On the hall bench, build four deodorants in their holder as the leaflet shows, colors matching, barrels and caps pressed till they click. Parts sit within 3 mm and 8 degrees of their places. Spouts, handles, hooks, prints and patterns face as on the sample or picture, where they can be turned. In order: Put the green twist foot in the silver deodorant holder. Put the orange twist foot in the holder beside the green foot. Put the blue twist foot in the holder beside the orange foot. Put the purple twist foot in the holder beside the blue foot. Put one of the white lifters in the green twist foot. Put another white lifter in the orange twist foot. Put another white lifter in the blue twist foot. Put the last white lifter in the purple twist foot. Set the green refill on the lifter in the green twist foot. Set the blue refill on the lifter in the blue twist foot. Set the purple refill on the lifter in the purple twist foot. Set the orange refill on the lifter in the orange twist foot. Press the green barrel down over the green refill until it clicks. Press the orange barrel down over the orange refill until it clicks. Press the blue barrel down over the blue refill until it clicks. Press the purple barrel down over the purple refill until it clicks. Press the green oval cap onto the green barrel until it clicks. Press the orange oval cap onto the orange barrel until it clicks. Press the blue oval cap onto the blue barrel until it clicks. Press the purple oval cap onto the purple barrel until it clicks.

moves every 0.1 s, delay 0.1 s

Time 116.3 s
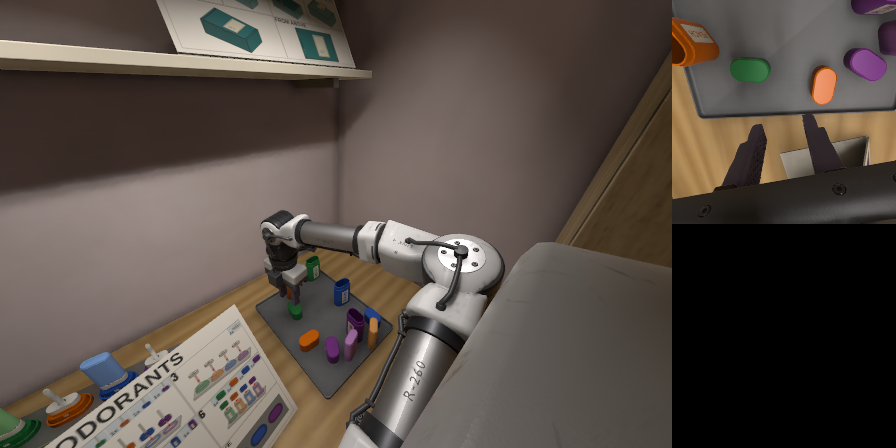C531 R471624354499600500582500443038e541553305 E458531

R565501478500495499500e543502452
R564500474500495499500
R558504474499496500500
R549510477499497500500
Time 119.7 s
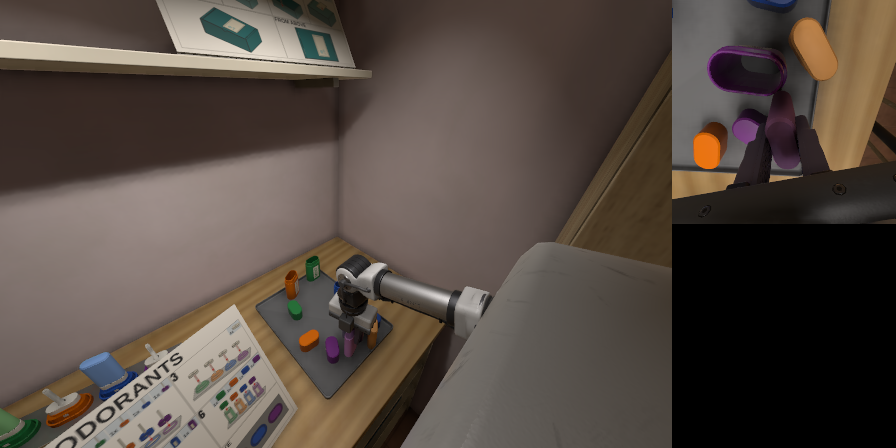C531 R510640338500600500587500451024e568561273 E458531

R492438505500502500500e495483499
R482451510500502501500e492496514
R470468518499503501500e485497529
R456484525499504500500
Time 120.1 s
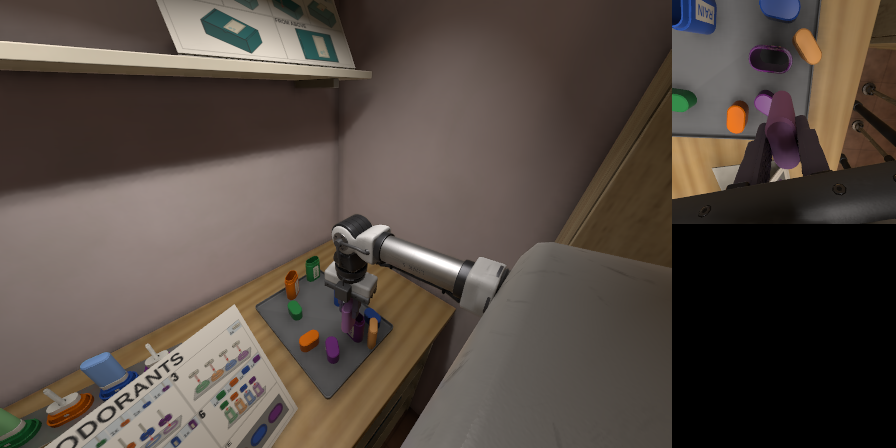C531 R506616340500600500586500450024e566554273 E458531

R446494529500505500500
R440499528501505500500e465506553
R437501525501506500500e461513553
R435501521500507500500e457508547
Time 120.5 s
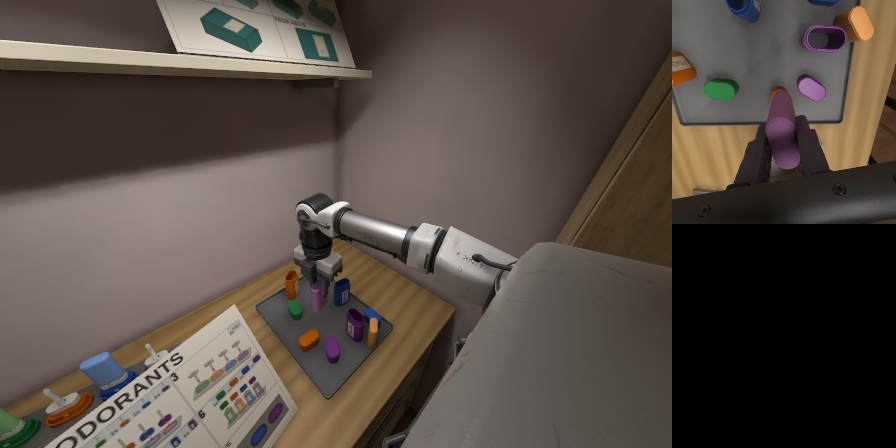C531 R486612351500600500583500444024e554553292 E458531

R434500516500507500500e452500541
R433499511501507500500
R433500505501507501500
R433500499501507501500
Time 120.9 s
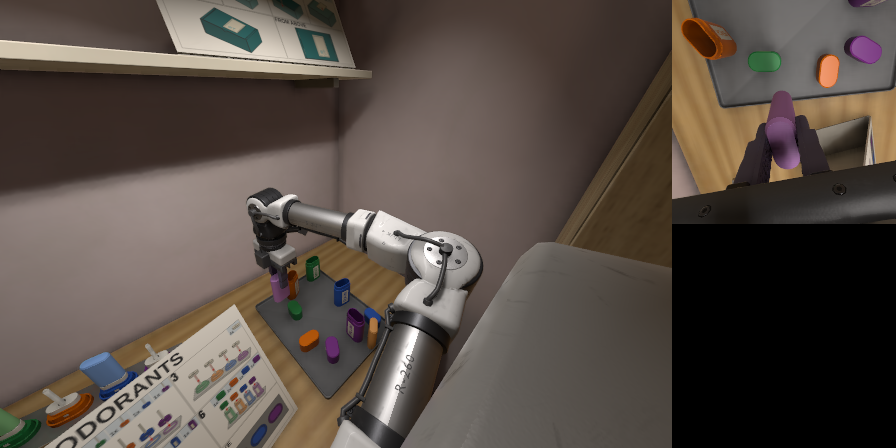C531 R458612358501600499577499436024e534554310 E458531

R433500494500507501500
R433499488500507500500
R435499482500507500500
R437500476500507500500
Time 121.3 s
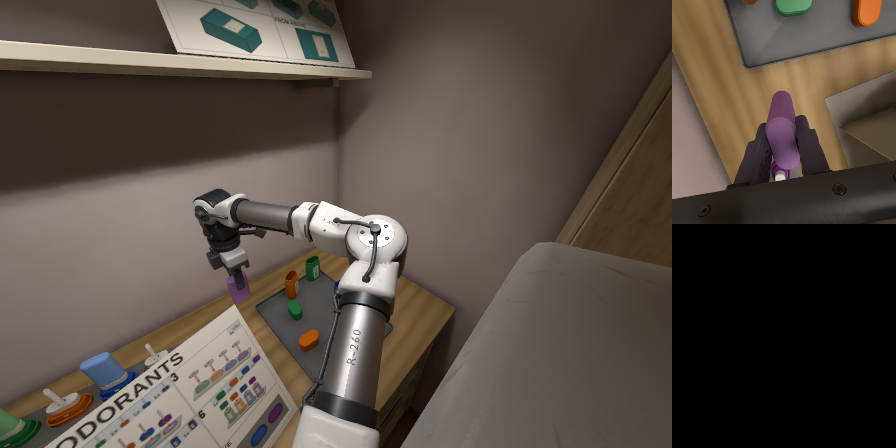C531 R430612356500600500570500429024e512553320 E458531

R439500472500507501500
R441500468500506501500
R443499464501505501500
R447501462500505500500
